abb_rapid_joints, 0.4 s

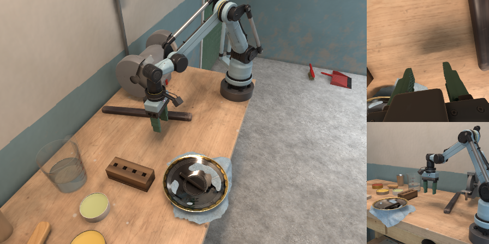R joints -19 36 116 2 92 62, 437 155 91, -4 3 -100, -69 -72 1, 53. Camera 616 798 713, -28 -67 -68, -92 39 -1
MoveAbsJ [-18.5,35.6,115.6,2.3,91.8,62.2], vmax, fine, tool0;
g_MoveTo 53.5;

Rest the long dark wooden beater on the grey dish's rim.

MoveAbsJ [-16.2,27.8,124.0,-12.6,85.8,53.5], vmax, fine, tool0;
